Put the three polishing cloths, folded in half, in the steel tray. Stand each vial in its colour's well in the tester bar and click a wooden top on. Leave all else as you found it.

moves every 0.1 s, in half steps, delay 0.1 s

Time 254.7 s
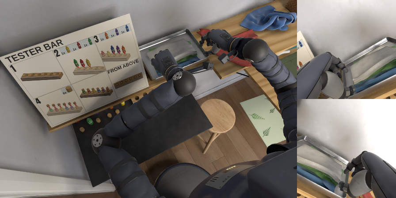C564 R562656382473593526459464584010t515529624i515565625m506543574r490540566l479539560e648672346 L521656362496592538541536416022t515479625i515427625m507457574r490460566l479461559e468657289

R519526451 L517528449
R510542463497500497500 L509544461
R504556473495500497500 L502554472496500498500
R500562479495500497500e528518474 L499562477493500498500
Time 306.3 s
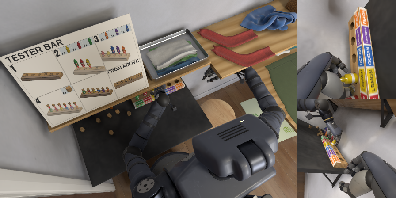C564 R593754408449585491414450513010t515529624i515565625m506543574r490540566l479539560e659724337 L511757393450580532452504412022t515479624i515427626m506456574r490460566l478461559e483740292

L526466481
L526464475
L519472466
L508480457
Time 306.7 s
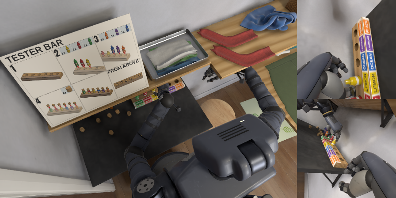C564 R593754408449585491414450513010t515529624i515565625m506543574r490540566l479539560e659724337 L516751389450580532452504413022t515479624i515427626m506456574r490460566l478461559e484741293

L502486449500500500500
L499490449
L500492453
L499492462
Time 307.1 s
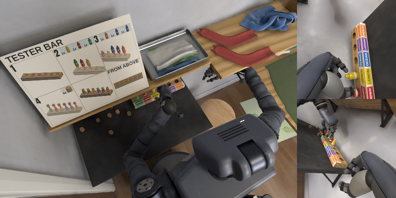C564 R593754408449585491414450513010t515529624i515565625m506543574r490540566l479539560e659724337 L517747377450580532452505413022t515479624i515427626m506456574r490460566l478461559e482744286

L500494472
L499498483
L499500493
hold
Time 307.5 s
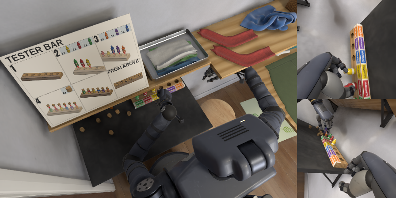C564 R593754408449585491414450513010t515529624i515565625m506543574r490540566l479539560e659724337 L517746372450580532452505413022t515479624i515427626m506456574r490460566l478461559e481745284

hold
L497498500
L490498501
L474498501499498498500e494502490
L455498499499496496500e497508481
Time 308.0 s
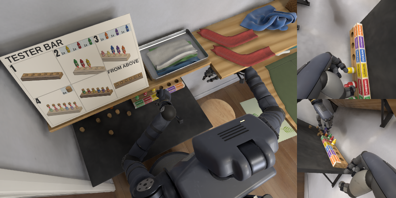C564 R593754408449585491414450513010t515529624i515565625m506543574r490540566l479539560e659724337 L515746372450580532452504412022t515479624i515427626m506456574r490460566l478461559e481745284

L438498497496494495500e498512473
L420498494496494495500e499514467
L403500487497492497500e498516460
L391502479499490498500e497516456
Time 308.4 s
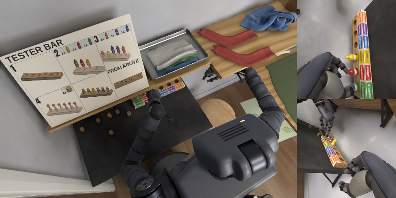C564 R593754408449585491414450514010t515529624i515565625m506543574r490540566l479539560e659724337 L497746370451583527457504410022t515479624i515427626m506456574r490460566l478461559e480748276

L382504471499490498500e497516453
L379504461498488501500e499514452
L379506452498488504500e499512452
L384506449500488506500e500510453
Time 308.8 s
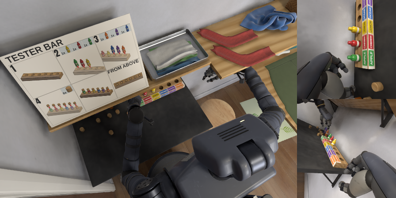C564 R593754408449585491414450513010t515529624i515565625m506543574r490540566l479539560e659724337 L470747362449583522464503407022t515479624i515427626m506456574r490460566l478461559e479751265

L394504445499490508500e500508456
L408502446499490508500e499506462
L427502454500492506500e501504470
L446502464500494506500e500502479
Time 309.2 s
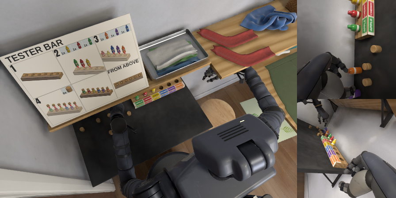C564 R593754408449585491414450513010t515529624i515565625m506543574r490540566l479539560e659724337 L449748350444581518471501404022t515479624i515427626m506456574r490460566l478461559e479753256

L468500477498496504500e500500487
L487498490
hold
hold
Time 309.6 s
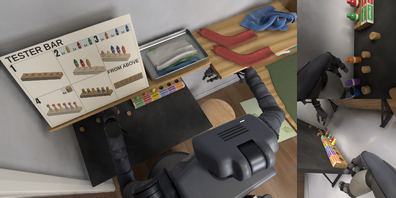C564 R593754408449585491414450513010t515529624i515565625m506543574r490540566l479539560e659724337 L445748347442580517472500404022t515479624i515427626m506456574r490460566l478461559e479752255

L500500500
hold
L495502504
L486504509
L479506515
L473506520
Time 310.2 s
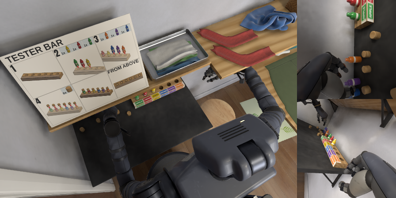C564 R593754408449585491414450513010t515529624i515565625m506543574r490540566l479539560e659724337 L443748348442580516473500404022t515479624i515427626m506456574r490460566l478461559e478752255

L470508523
L470508523
L470506523501500502500
L470508523
